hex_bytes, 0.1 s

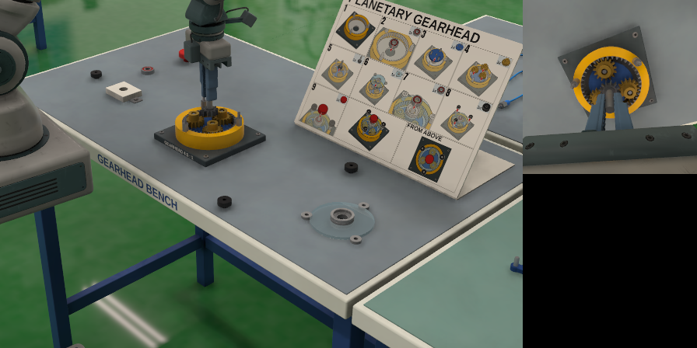R -99 737 1589, 0 100 0, 49 0 -87, 11. Base. Camera 843, 0 50 86, 100 -1 0

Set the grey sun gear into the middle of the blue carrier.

7FC7FF80E800800800FF5800800800
